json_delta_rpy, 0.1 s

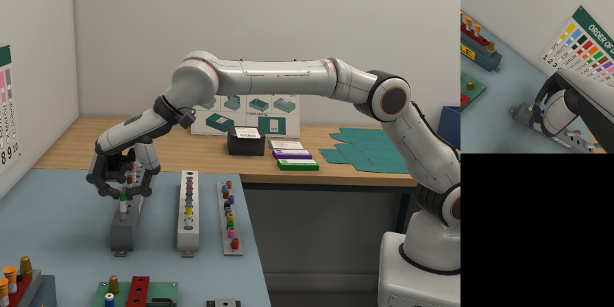R 726 447 108, 5 1 -100, 92 39 5, 0, tips 24 50 155, 26 81 157, 9 62 104, -14 57 93, -30 55 84. Camera 268 1184 514, 29 -90 -33, -95 -32 6

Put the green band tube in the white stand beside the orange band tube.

{"arm": {"position": {"x": -0.5, "y": -1.6, "z": 12.9}}}
